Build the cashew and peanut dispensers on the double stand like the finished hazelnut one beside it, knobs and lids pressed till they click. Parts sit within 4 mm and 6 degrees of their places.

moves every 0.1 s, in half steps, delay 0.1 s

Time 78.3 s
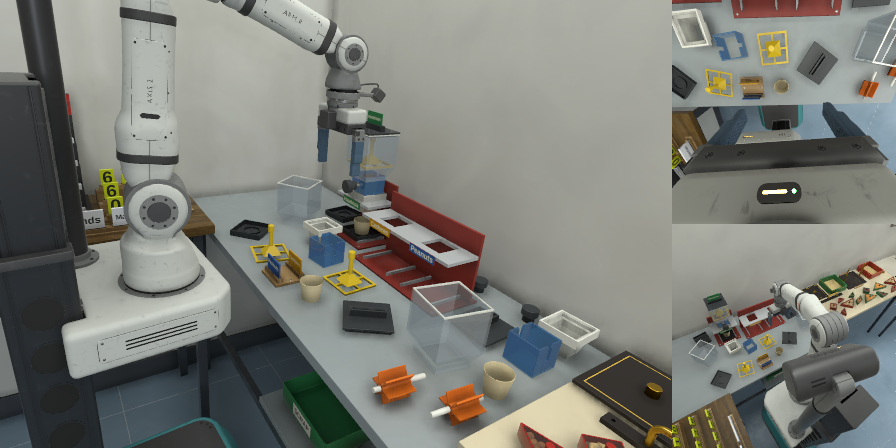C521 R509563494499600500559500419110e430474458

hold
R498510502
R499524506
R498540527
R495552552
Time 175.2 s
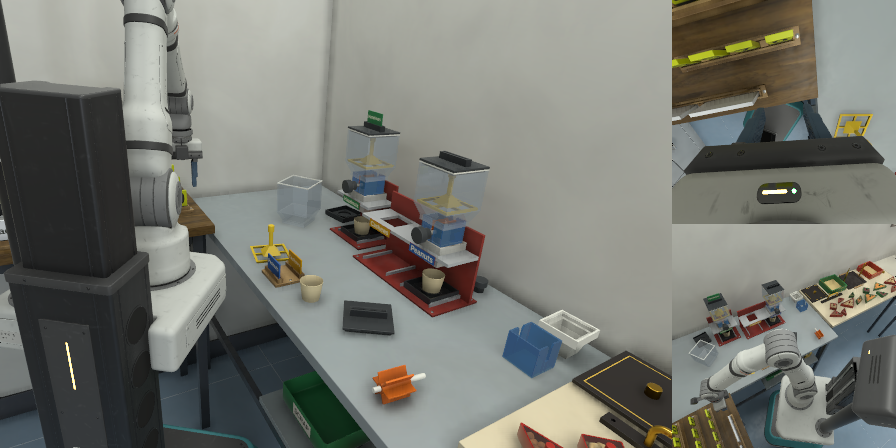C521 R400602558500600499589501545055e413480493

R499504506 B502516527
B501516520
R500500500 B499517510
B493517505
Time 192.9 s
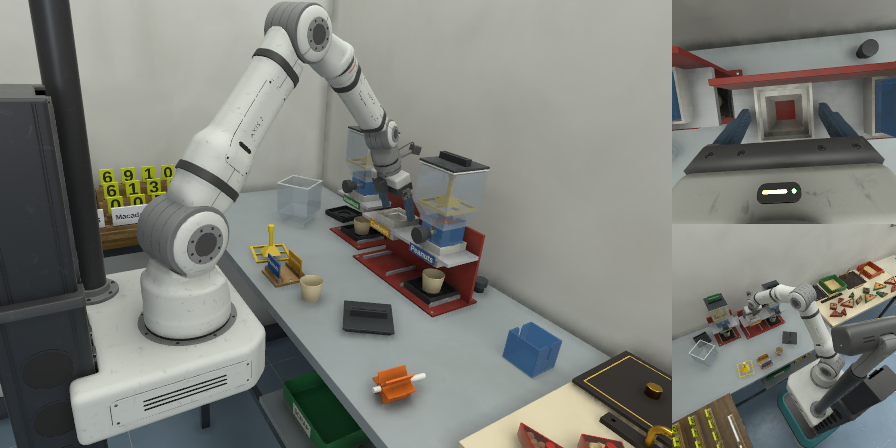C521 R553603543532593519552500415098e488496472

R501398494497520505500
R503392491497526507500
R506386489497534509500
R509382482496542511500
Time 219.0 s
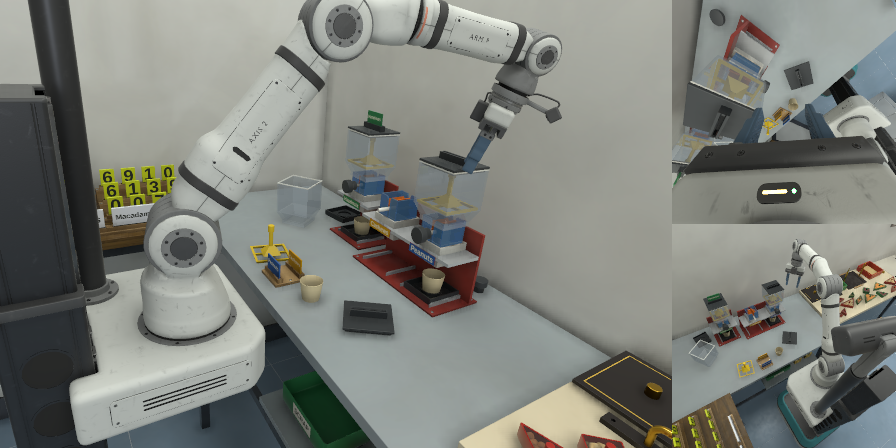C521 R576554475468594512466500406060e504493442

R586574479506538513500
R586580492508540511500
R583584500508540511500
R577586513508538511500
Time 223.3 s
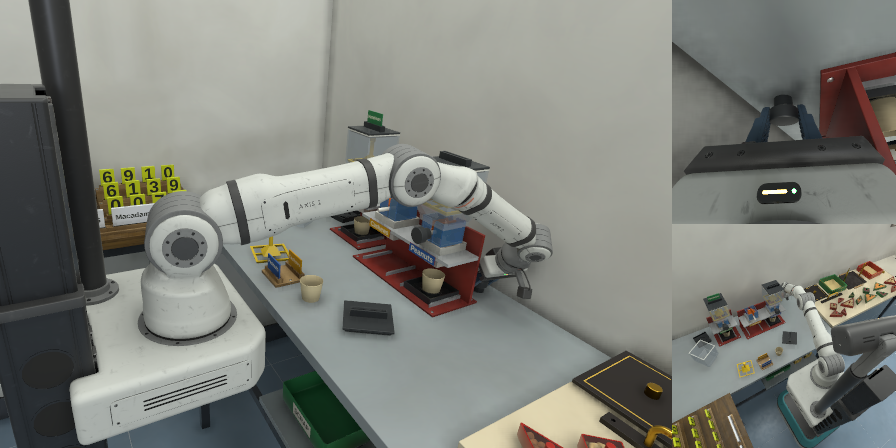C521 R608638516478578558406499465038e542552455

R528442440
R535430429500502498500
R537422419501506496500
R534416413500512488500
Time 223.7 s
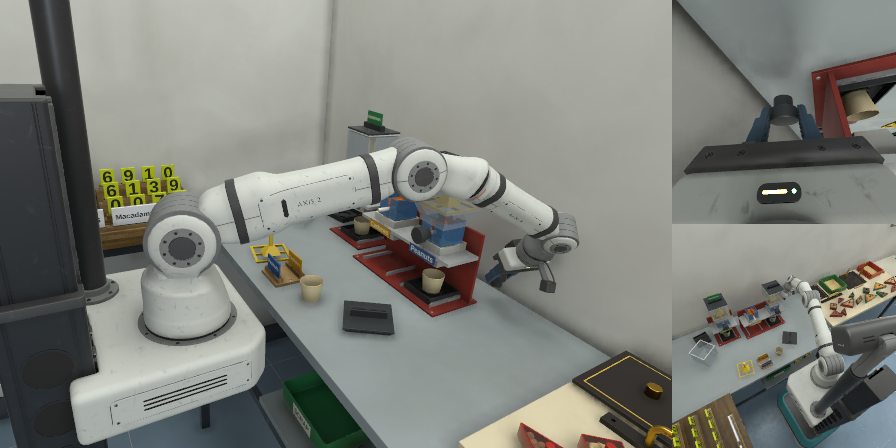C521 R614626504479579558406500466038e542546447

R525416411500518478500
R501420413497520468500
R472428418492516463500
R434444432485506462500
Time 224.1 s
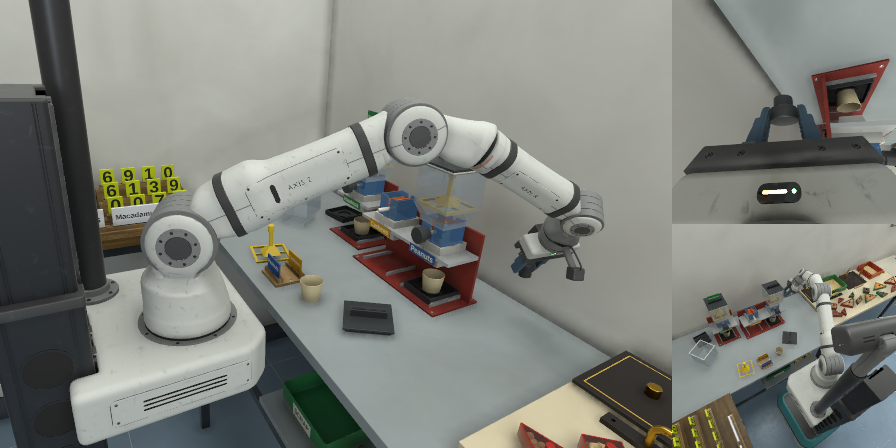C521 R619608484498580560404515478038e535525436

R404462449480494465500
R387482468476486468500
R380496486472478468500
R376506501468472469500
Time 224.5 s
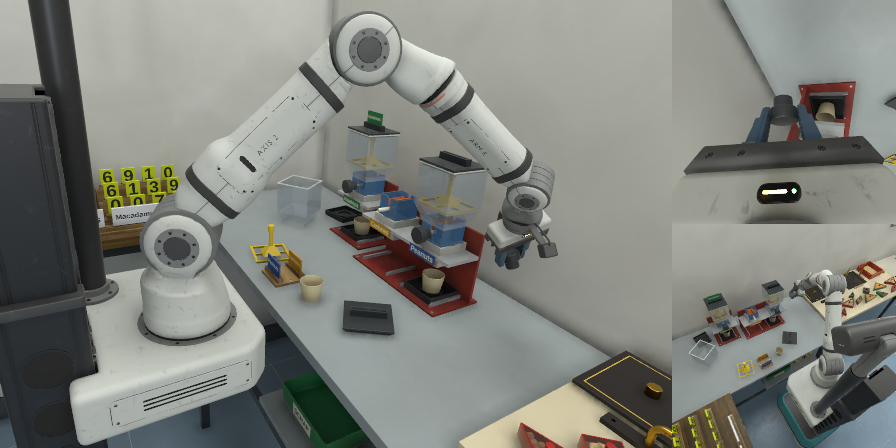C521 R601599473521584549412538473038e512497433

R376510511466468469500
R377514519466462469500
R378516525466458469500
R384516534464454468500
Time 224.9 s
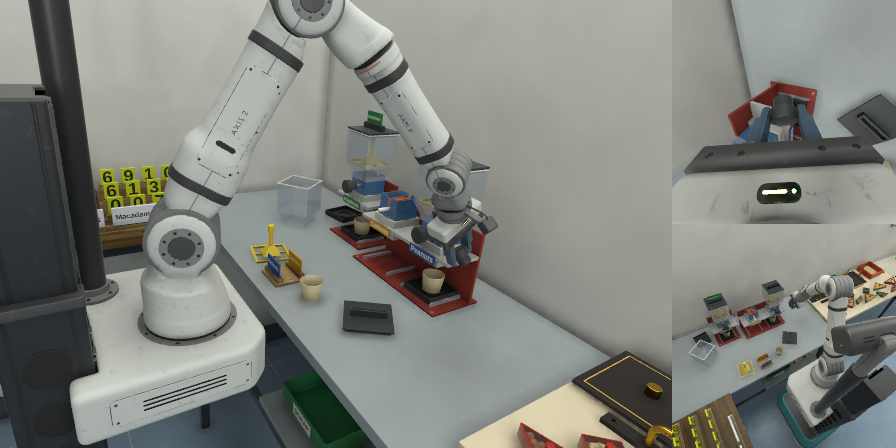C521 R574601474533588535433548443038e491484435

R387516541464448466500
R395514550464444466500
R402512559466442465500
R414506569468442465500
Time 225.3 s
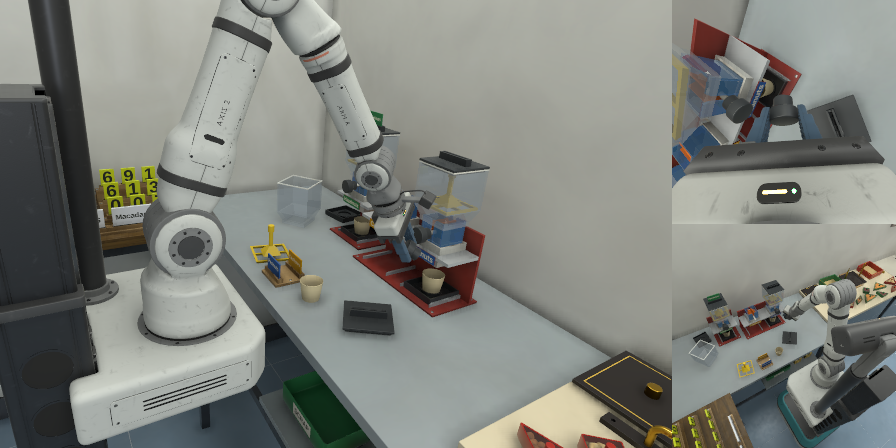C521 R549604482544586526473540412038e476479439

R424502578471442462500
R436498590473442460500
R448492602475444458500
R464488614481452461500
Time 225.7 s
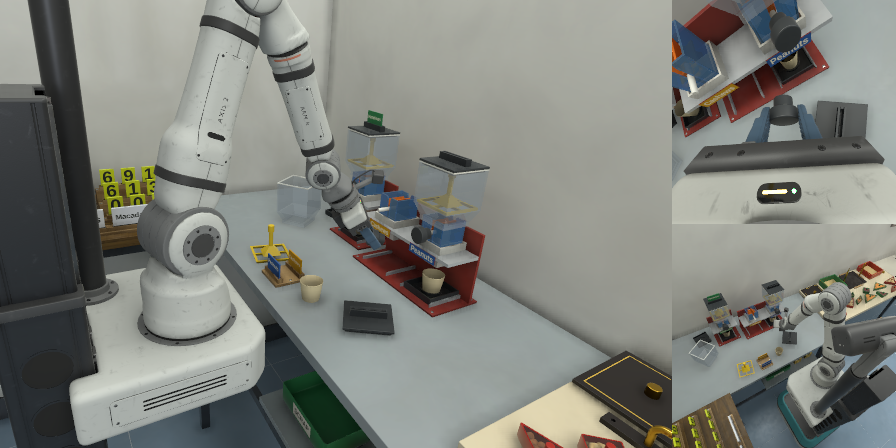C521 R533605499556577529524519405038e469479447

R481486617490462465500
R503488603498476476500
R518490580504490487500
R524492549505496495500
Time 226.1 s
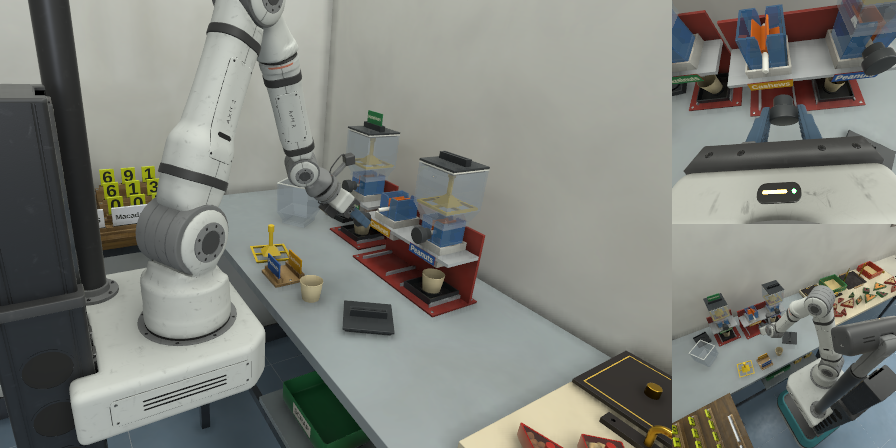C521 R528603522565565539552499415038e469483460

R522496525504500497500
R516498510
hold
hold
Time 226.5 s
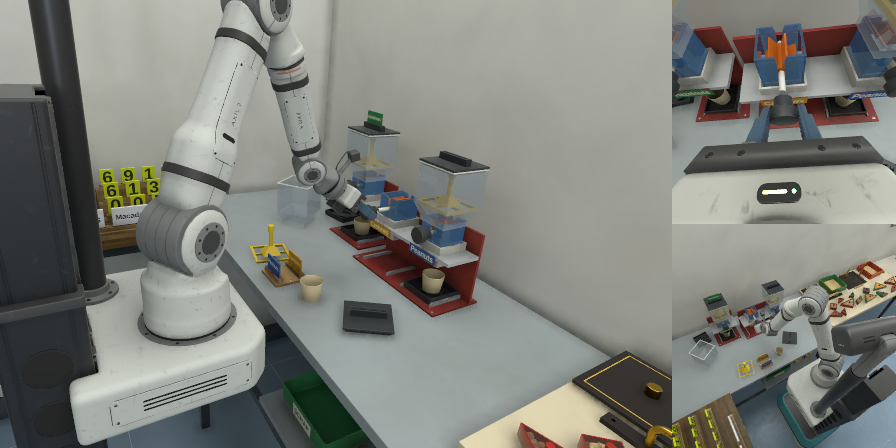C521 R533602530566562541553500415038e471485464

hold
R507498503
R513498506
R516498510
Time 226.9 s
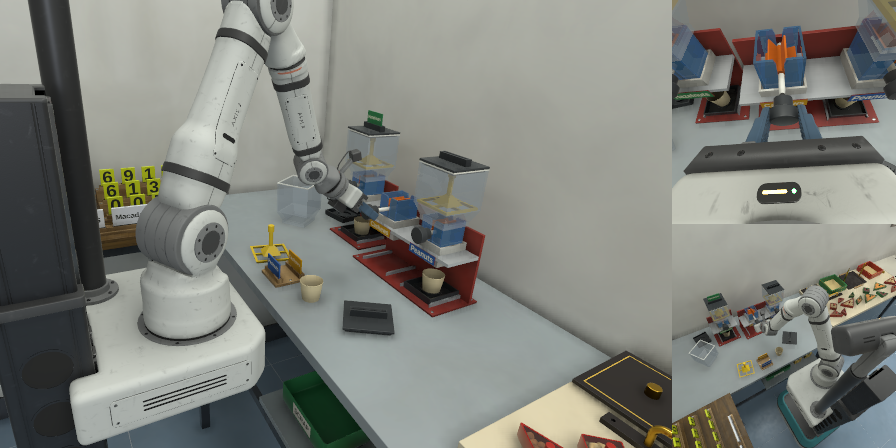C521 R534602530566562541553500415038e471486464

R516500511
R518500511
R520500511
R516498510
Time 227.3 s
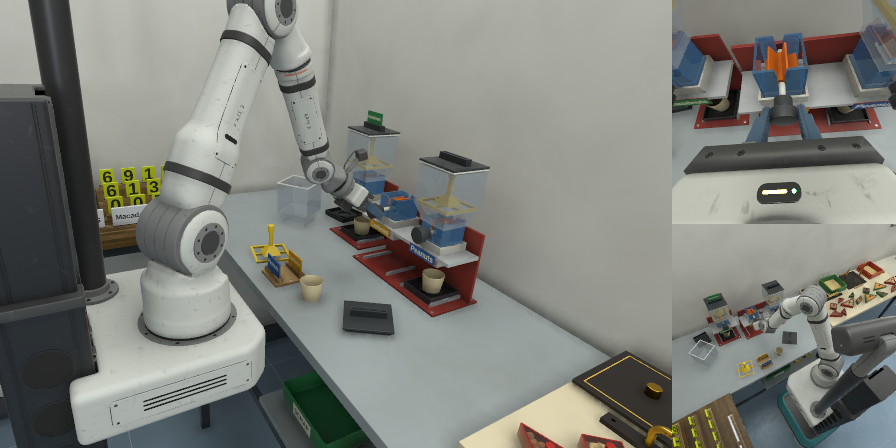C521 R538602533566562541553500415038e473487465

R512498508
hold
hold
hold
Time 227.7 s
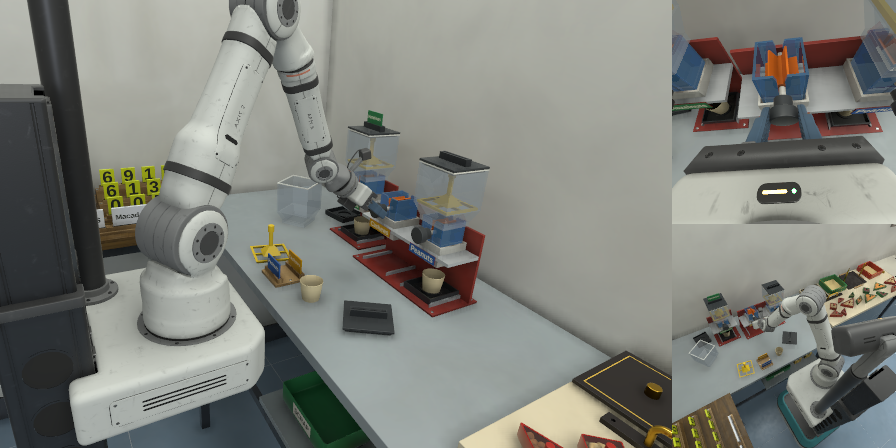C521 R539601534566562541553500415038e474487466

hold
R509500507
R516500510
R523500514
R527500518
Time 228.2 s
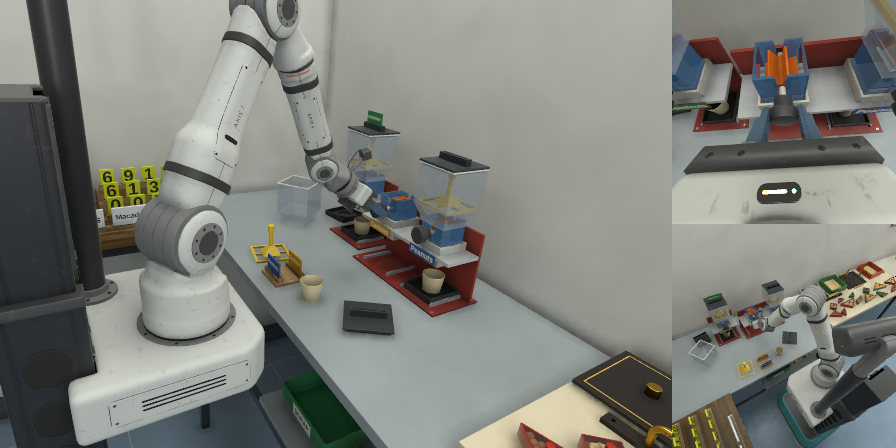C521 R539602534566563541553500415038e475487466

R530500519
R532500521
hold
hold
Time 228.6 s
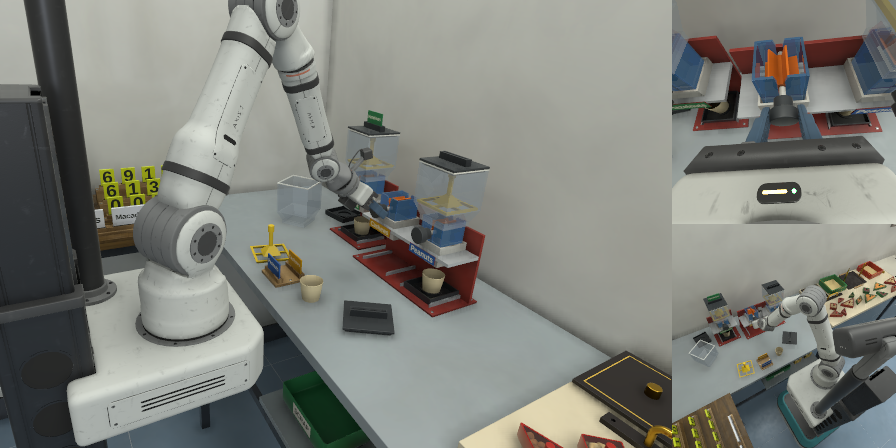C521 R540602534565564541553500415038e475488466

R523500514
R513500508
R507500505
R502500502
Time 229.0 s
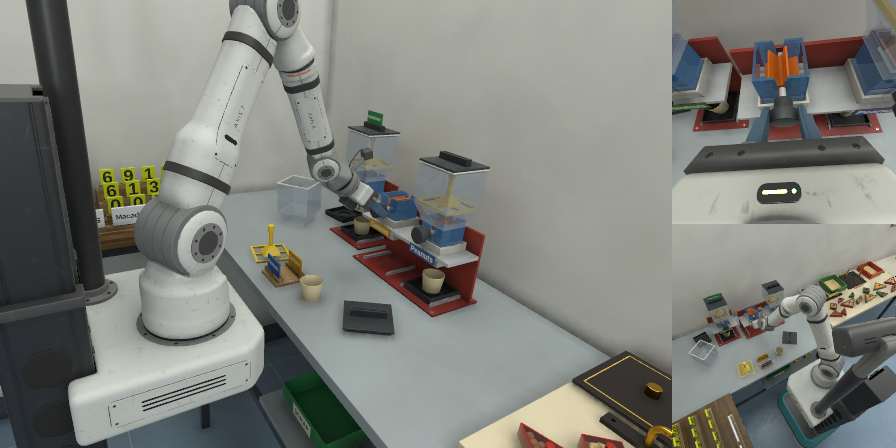C521 R540602534565563541553500415038e475487466

hold
hold
hold
R500498500
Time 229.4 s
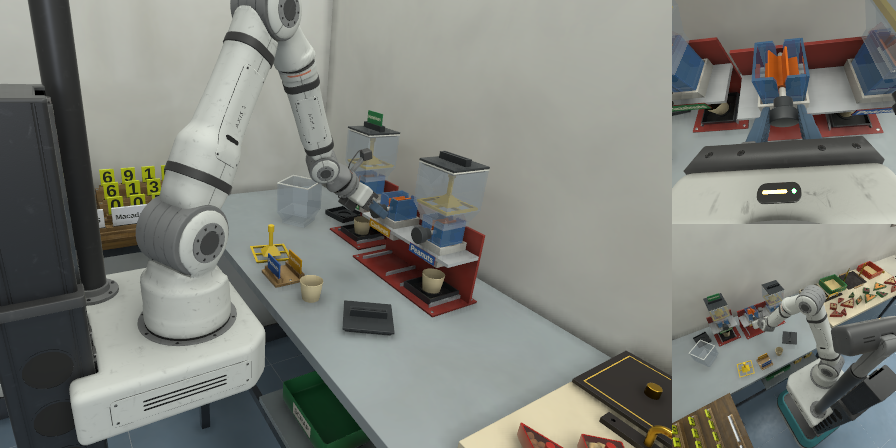C521 R540602534566563541553500415038e475487466

R498498500500500500517
R496500501
hold
hold
hold
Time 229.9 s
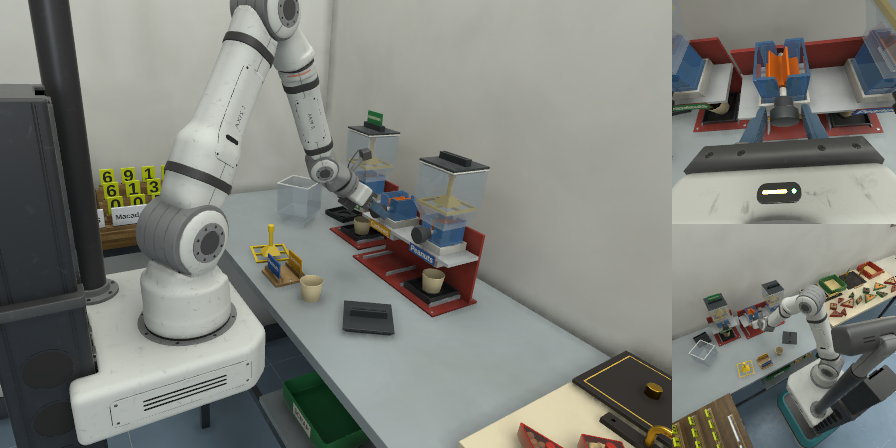C521 R539602534566563541553500415054e474487466

hold
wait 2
R486494490
R468486481
R448476478498492500500
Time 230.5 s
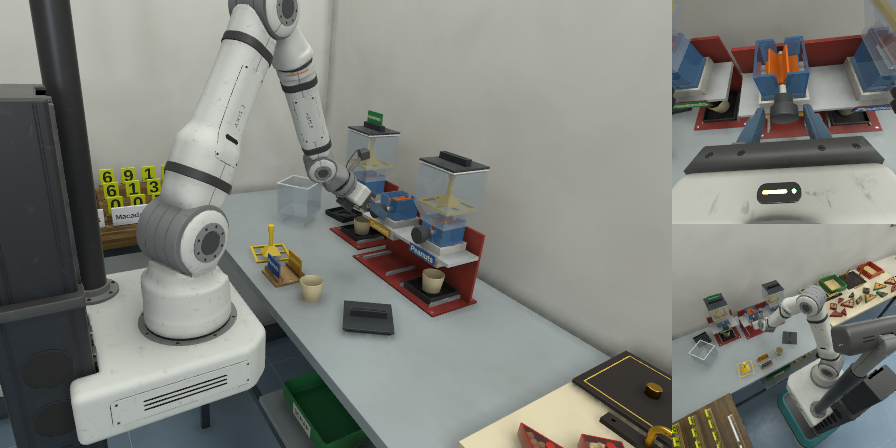C521 R537601533566563541553500415055e474487465

R432472483496482503477
R421468511491462506500
R416466545483444509500
R420470568477434510500
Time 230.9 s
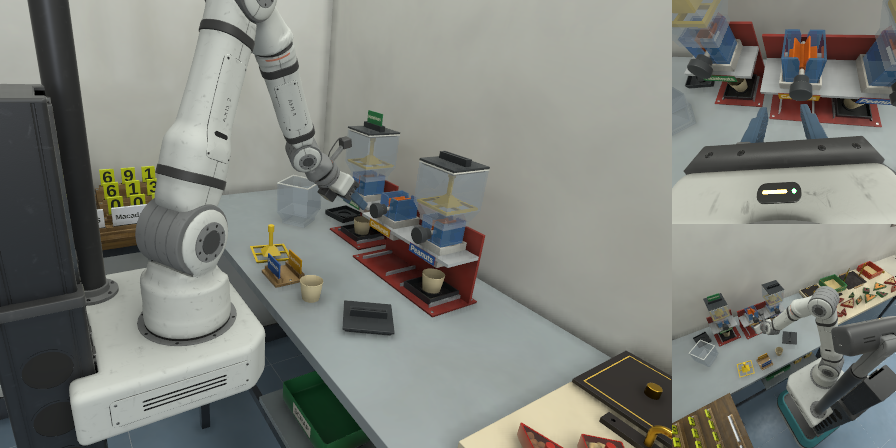C521 R522595533555567551569498428042e466481456

R428476577475432506500
R436482578474430502500
R438484579472430501500
R443486581471430499500
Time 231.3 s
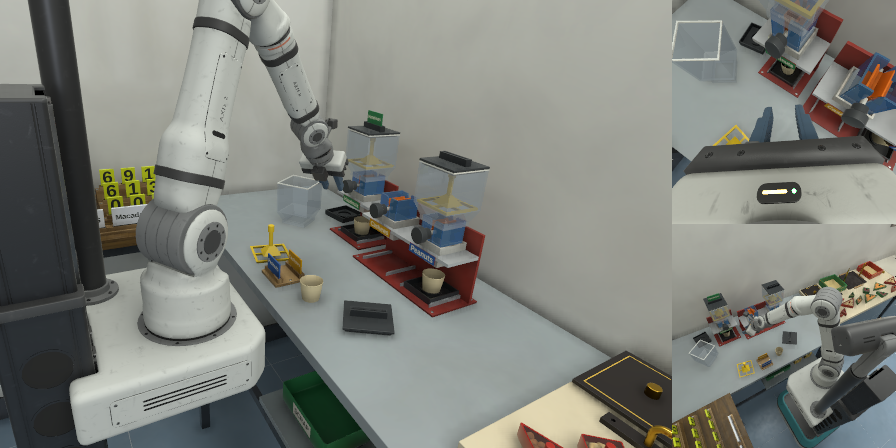C521 R507590548524579557596491472032e464480453

R444490578471430497500
R448494576471430495500
R451498573472432492500
R453502571472434491500
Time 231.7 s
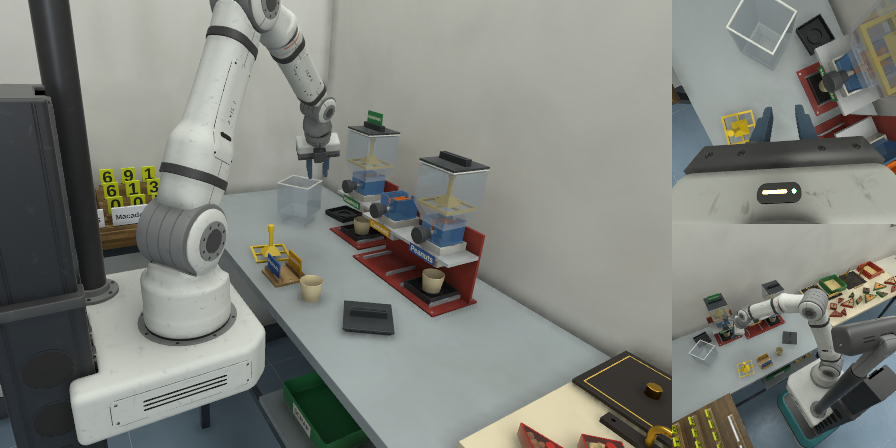C521 R495588565500590544596488526032e466485465

R453504571472434489500
R455508572469434485500
R457512572469436483500
R458516574471438483500
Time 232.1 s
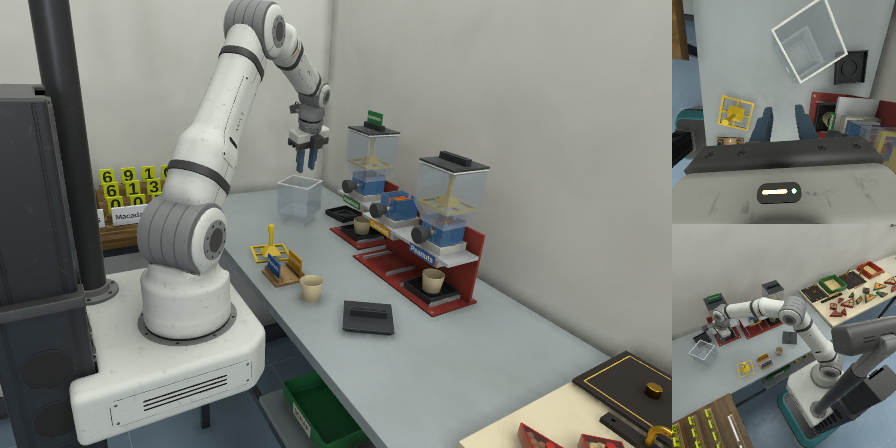C521 R485590581492598520570491571032e467496483

R460520576475444484500
R465530567482460489500
R474538551489478494500
R486532527495490497500
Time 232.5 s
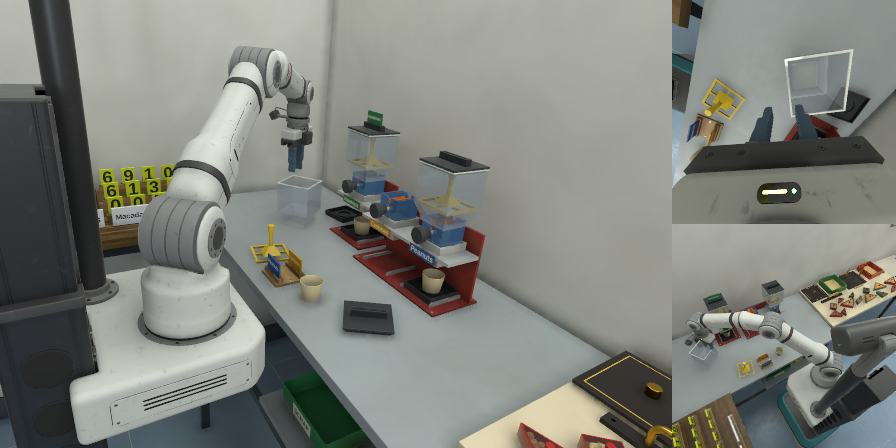C521 R477595596499600500539500592032e463516504

R495524509
hold
R500502500
R500500500
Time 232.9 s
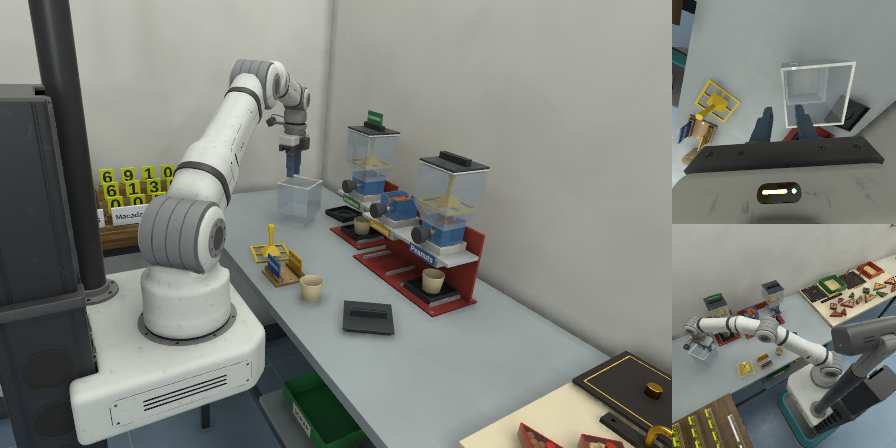C521 R476600598500600499537501593032e462523509

hold
R500500500
R500510500
R500524500
R500540500
R500550502
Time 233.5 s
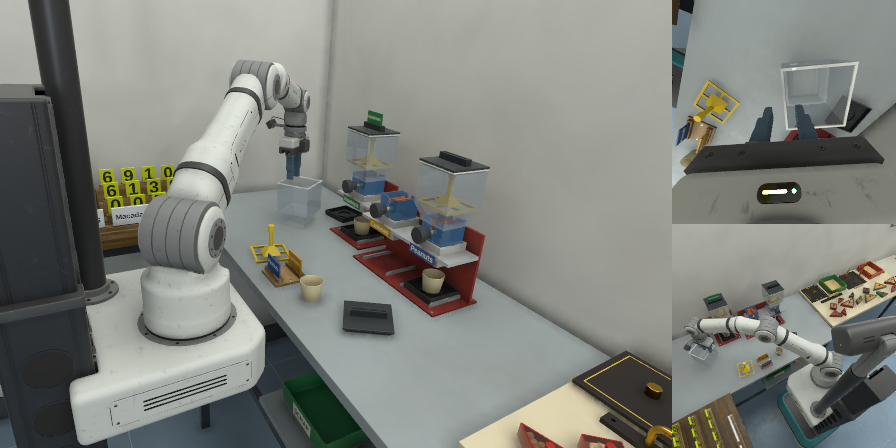C521 R476602598499600499537501593032e463524509

R500550500
R500544500
R500528500
R500518500
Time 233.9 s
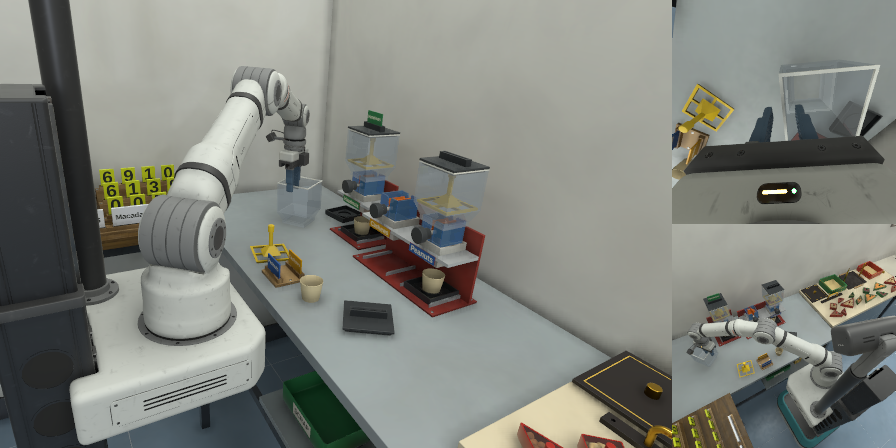C521 R476613598499600499537501593032e463527511

hold
hold
R500498498500502500468
hold
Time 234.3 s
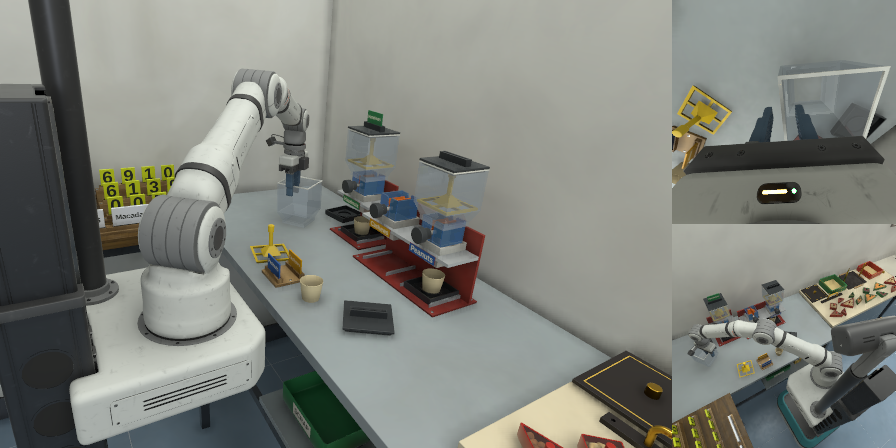C521 R476615598499600499537501593032e463528511

R500500500500500500500
hold
hold
hold
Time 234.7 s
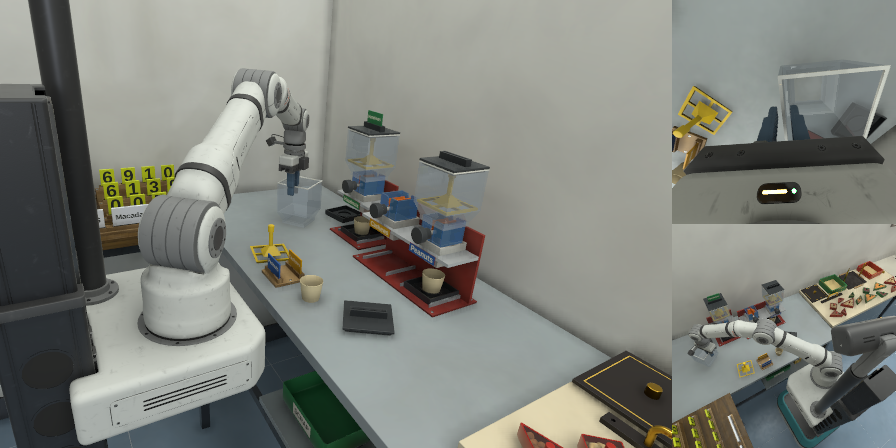C521 R476615598499600499537501593013e463528511

hold
hold
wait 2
R500480498
R499458496
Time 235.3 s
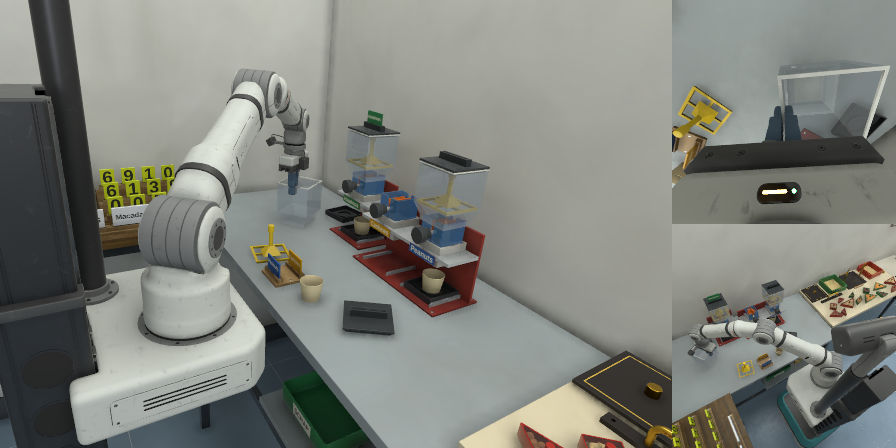C521 R476615598499600499537501593003e463528511

R500428488502502500500
R504408475502508500500
R508396454500526500500
R511398433500546500500
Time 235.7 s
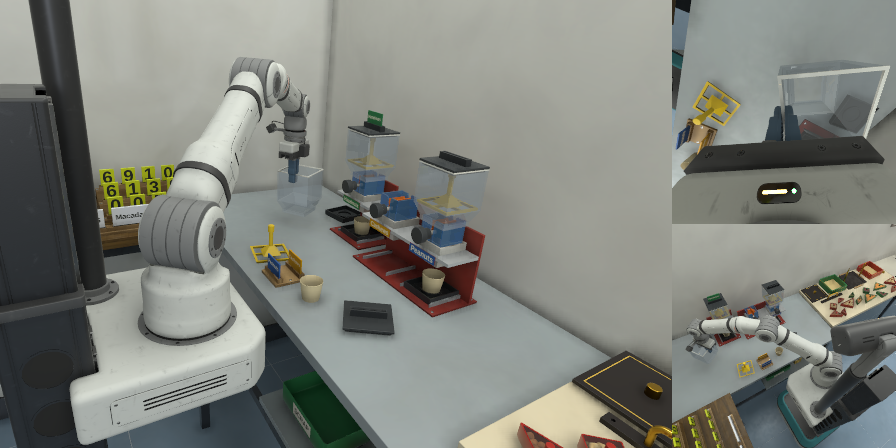C521 R477602595499600499540501592003e463520507

R517406418500562500500
R523416409500572500500
R532426403500574500500
R538432402500576500500
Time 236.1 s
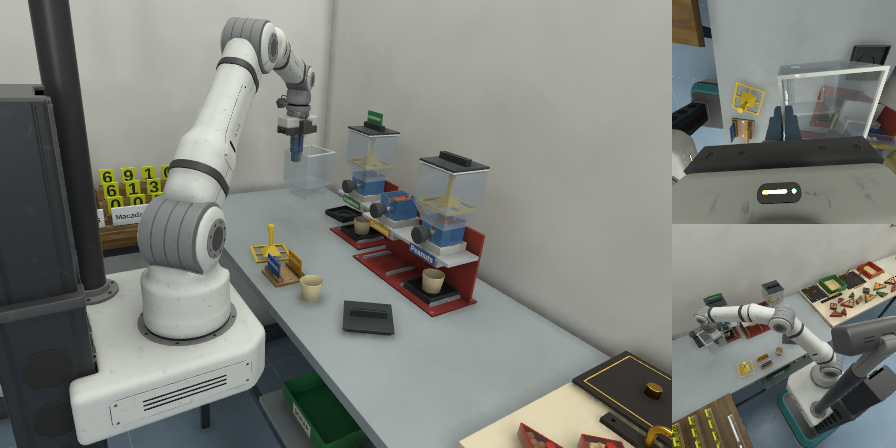C521 R480582579499600499575501566003e463501491

R551436404500576500500
R564440410500576500500
R578442422500576500500
R593444436500576498500
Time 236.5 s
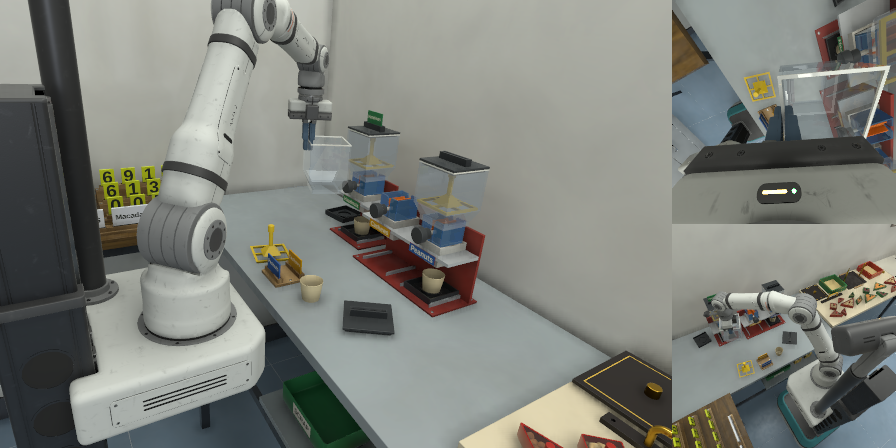C521 R491568558499600500599501516003e464488472

R606450458500576498500
R614456477500576500500
R619462494500576500500
R623468506500574498500
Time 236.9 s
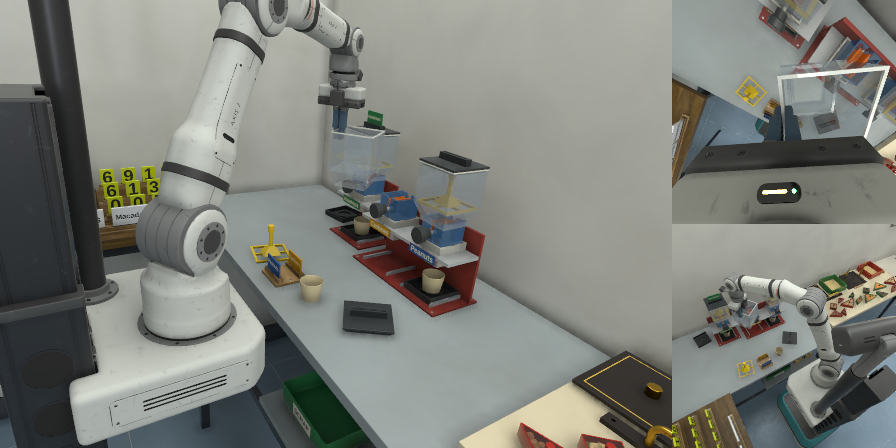C521 R512557548499600500591501459003e471487466

R618480517500566498500
R611496522500556498500
R587516522500538498500
R558530517500520500500
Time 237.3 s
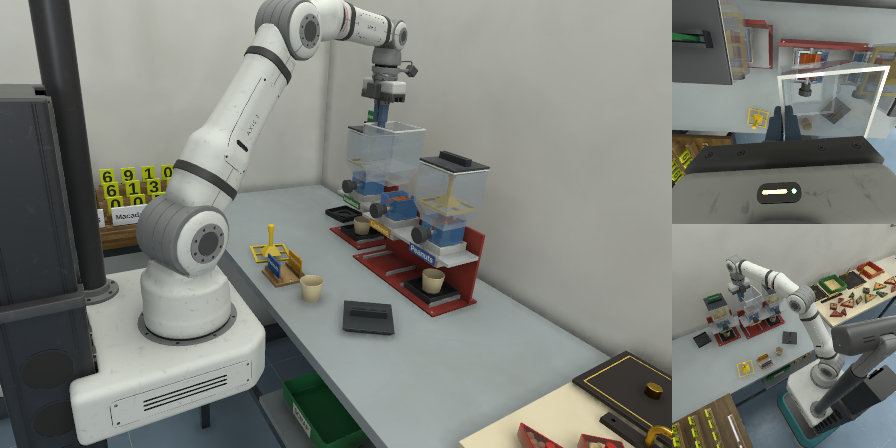C521 R538553551499600500560500420003e485497475

R528530509
R509524503
R500514500500500498500
hold
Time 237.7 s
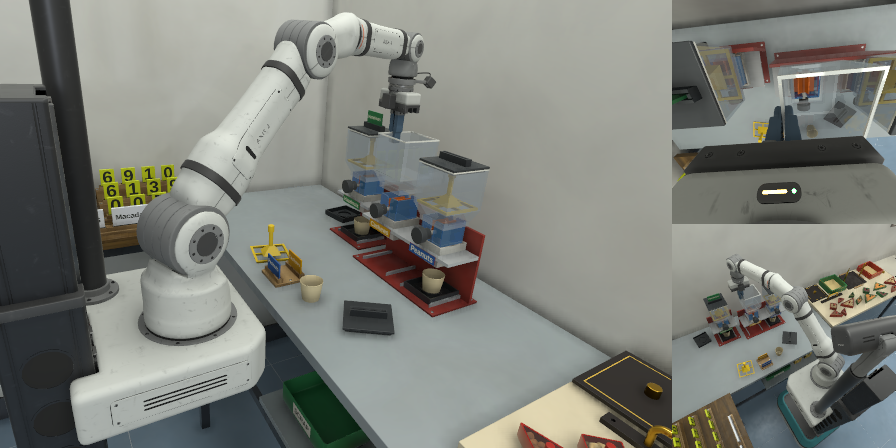C521 R546559554499600500553501415003e491503479

hold
hold
R500506498
R500516498
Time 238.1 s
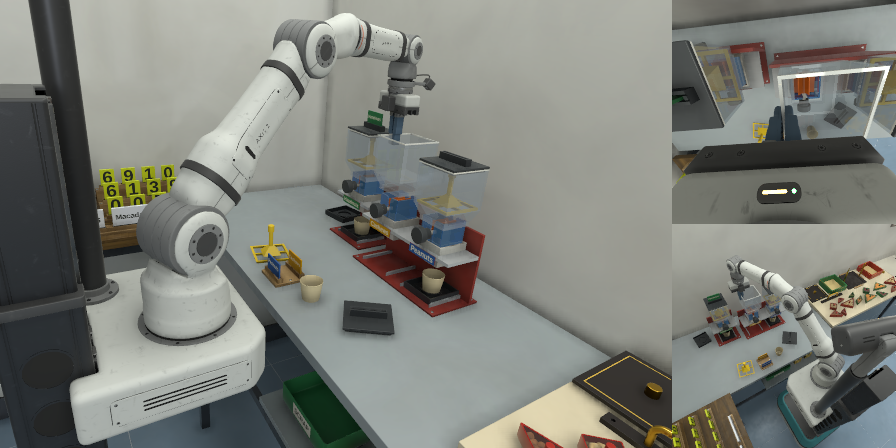C521 R546560554499600500553500415003e491503479

R500522498
R498520498
R498516500
R500512500
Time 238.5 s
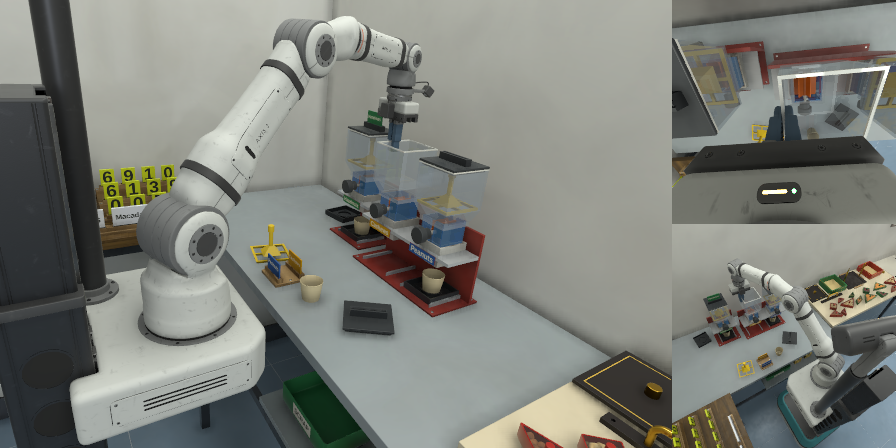C521 R546565554499600500553500415003e491502479

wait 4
R498500500
hold
R498500502
R500502502500500500516
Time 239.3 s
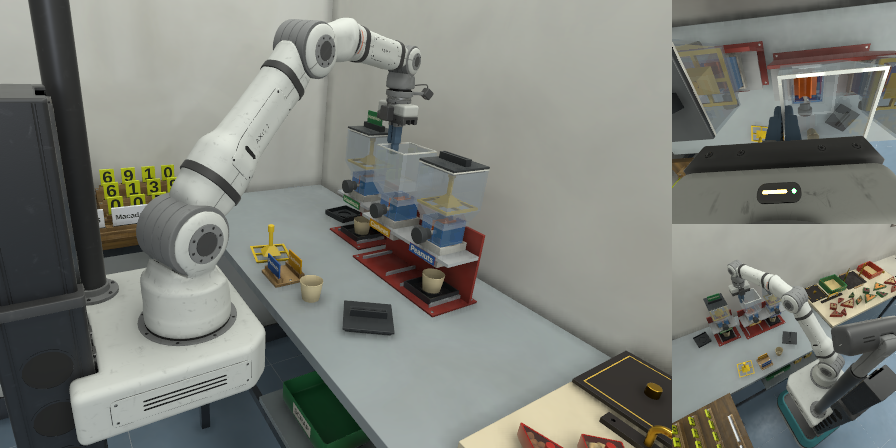C521 R546566554499600500553500415003e491503480

R500500500
hold
hold
R500500500
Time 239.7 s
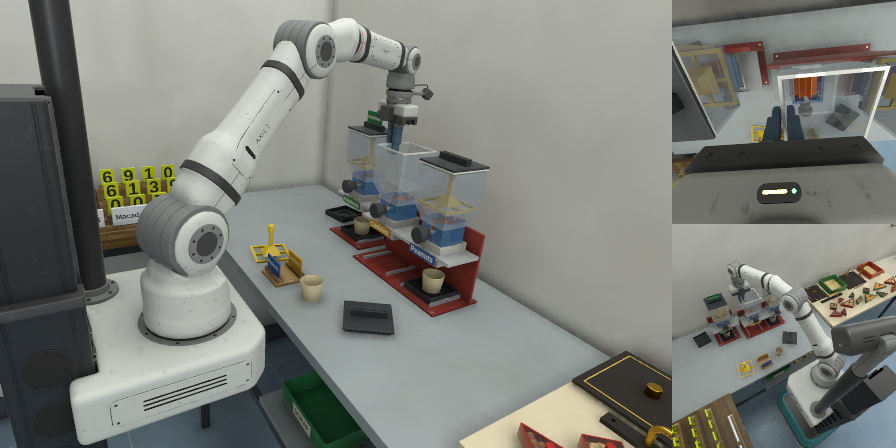C521 R546566554499600499553500415013e491503480

hold
hold
hold
R498480500
R498460500
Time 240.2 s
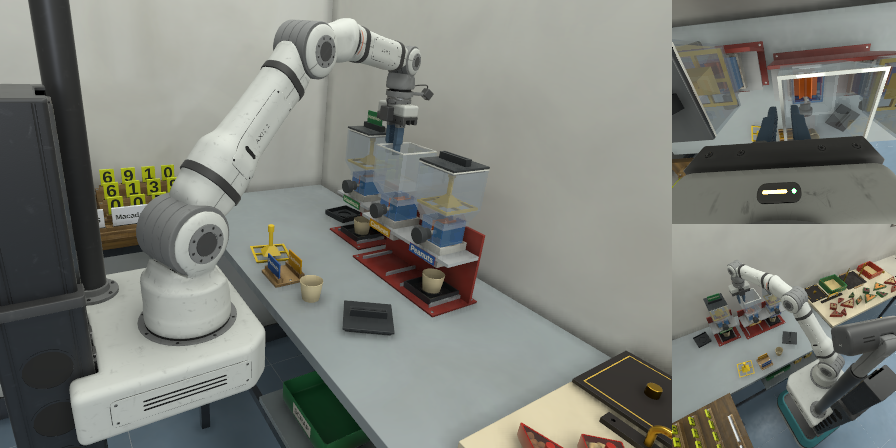C521 R546566554499600499553500415019e491503480

R494448499
R484448501
R452464506
R420486509500502500523
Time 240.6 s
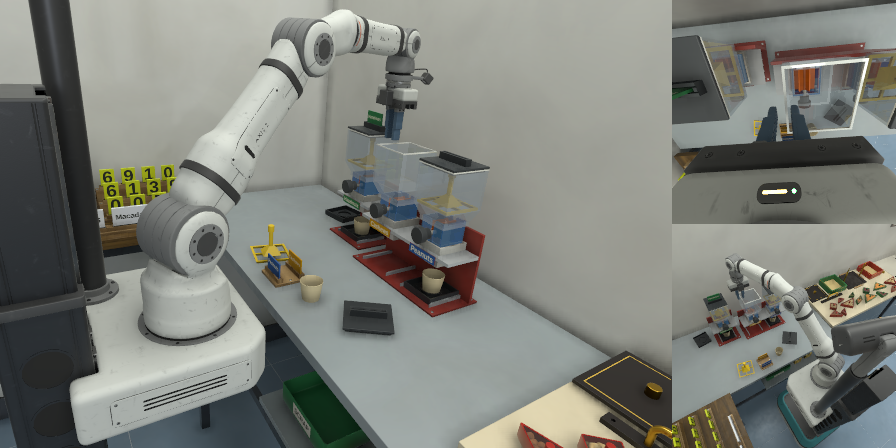C521 R543555554499600500553500415019e490502479

R396512507500504500500
R387532505500506500500
R387548501500510500500
R390558496500512500500
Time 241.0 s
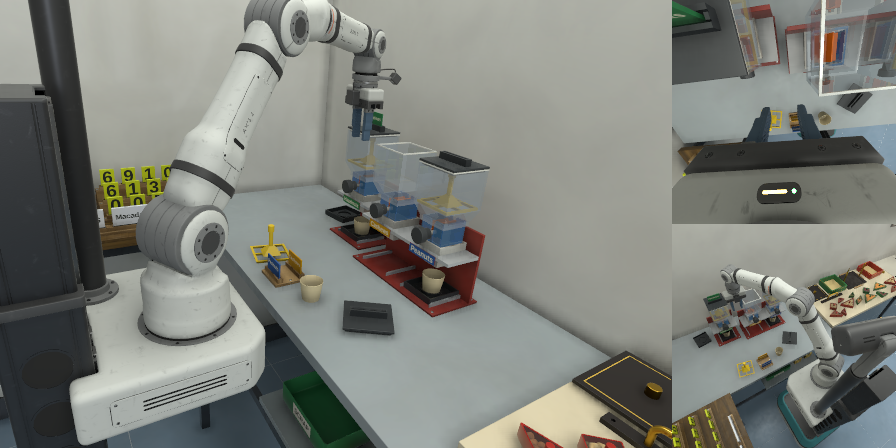C521 R521559556500600499550500413042e478494475

R395566489500510502500
R398572487500510502500
R402578484500510502500
R406582481500510500500
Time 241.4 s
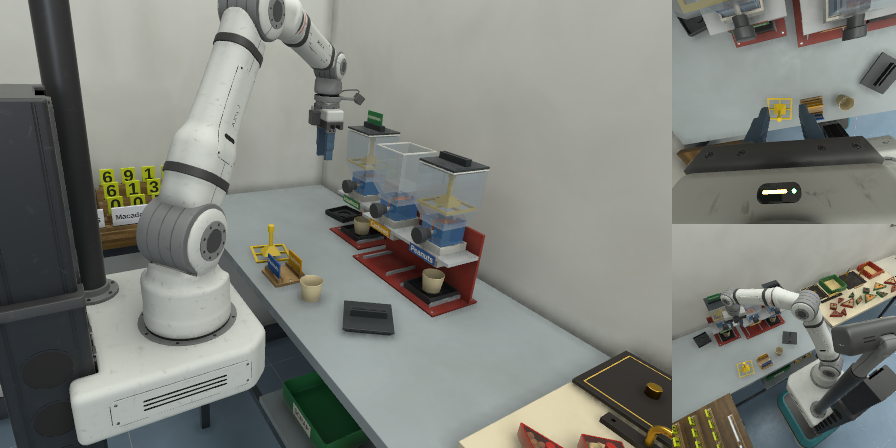C521 R498575553500600499542500409042e468488471

R412584480500510500500
R413588480500510502500
R419590479500508502500
R427588478
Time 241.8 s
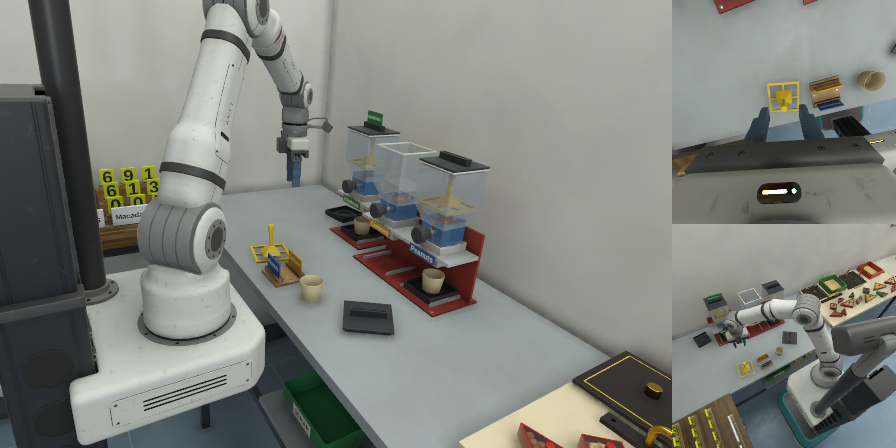C521 R478594549500600499535499407042e461487471

R442580483
R460568489
R481548493
R493530497
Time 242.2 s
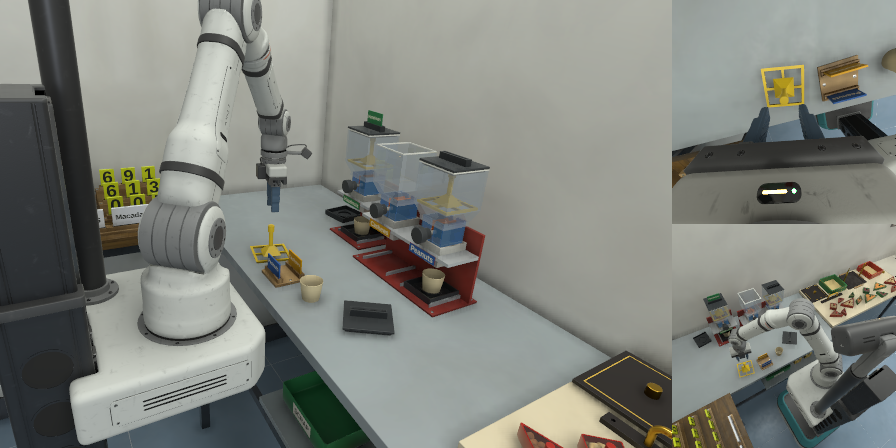C521 R467610545500600499535499406042e457490476

R500514500
R500506500
hold
hold
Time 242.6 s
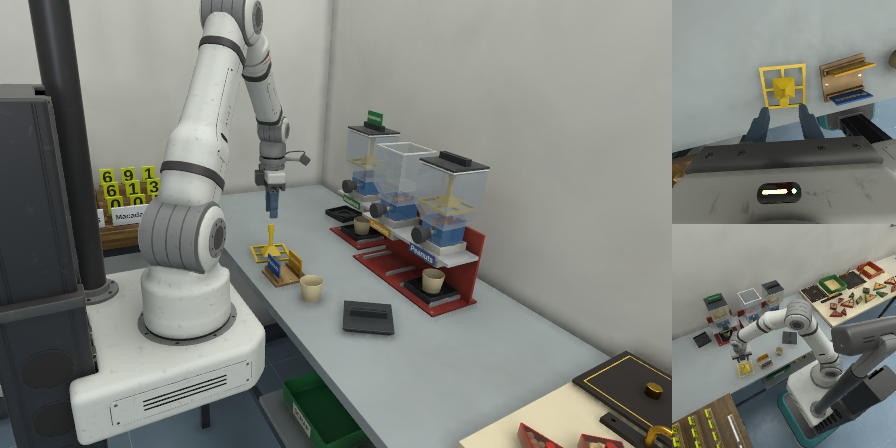C521 R467613545500600499535500406042e457491478

R500510500
R500522500
R500536500
R502544500
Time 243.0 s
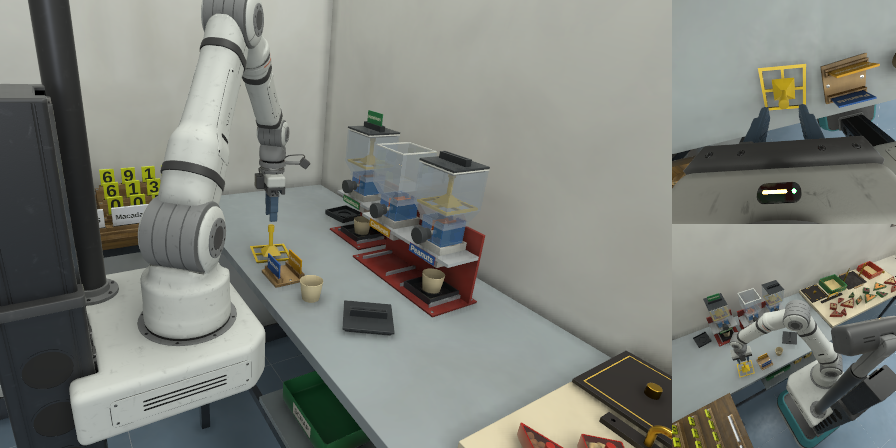C521 R467616545500600499535500406042e457492480

R502544500
R500538502
R498526500
R500516500
